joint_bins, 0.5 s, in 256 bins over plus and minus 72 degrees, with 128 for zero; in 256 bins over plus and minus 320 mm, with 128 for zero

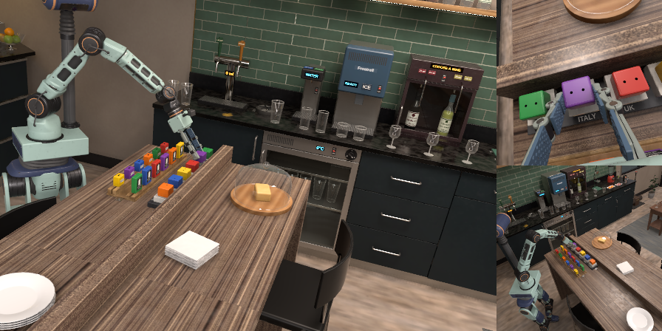R joints -43 32 20 99 -55 25 63, 420 532 90, 44 37 -82, 63 -77 -1, 47. Torso joints 451. Base. Camera 2030 -442 842, -73 57 -39, 57 81 12

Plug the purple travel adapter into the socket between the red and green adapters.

124 133 123 128 124 125 133 69 128 128 128 128
